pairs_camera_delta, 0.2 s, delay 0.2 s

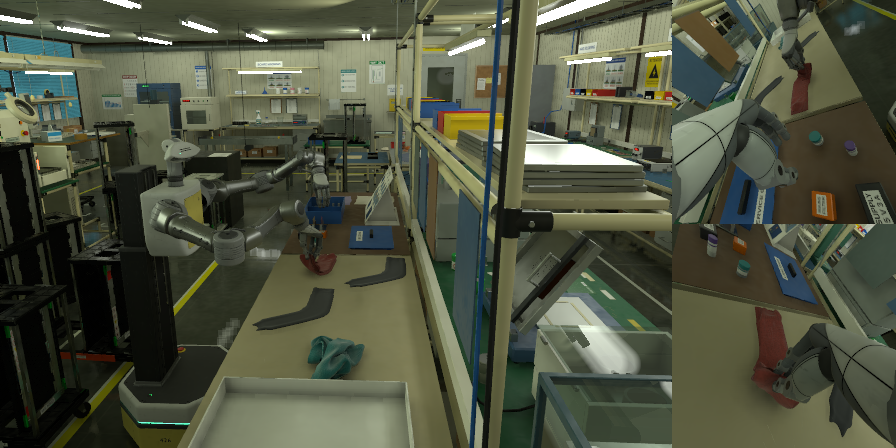R -107 130 2081, -2 98 21, 70 -13 70, 3, tips 16 37 135, 25 55 136, 6 57 136, -11 52 131. L -80 -100 2476, 1 96 27, -32 -25 91, 44, tips 14 -21 134, 25 -81 135, 6 -81 135, -11 -82 131. Base. Camera 1560, -1 -96 -27

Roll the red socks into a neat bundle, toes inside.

R: position x=+16 y=-17 z=+29 rotation rx=-10.3 ry=-13.6 rz=+4.1 grip=-3 thumb thumb_x=+5 thumb_y=+37 thumb_z=-17 index index_x=-5 index_y=-21 index_z=-10 middle middle_x=+0 middle_y=-11 middle_z=-6 ring ring_x=+0 ring_y=+0 ring_z=+0 | L: position x=+0 y=+0 z=+0 rotation rx=-0.1 ry=+0.0 rz=+0.0 grip=+1 thumb thumb_x=+0 thumb_y=+0 thumb_z=+0 middle middle_x=+0 middle_y=+0 middle_z=+0 ring ring_x=+0 ring_y=+0 ring_z=+0 | base forward=+0 left=+0 turn_left=+0.0
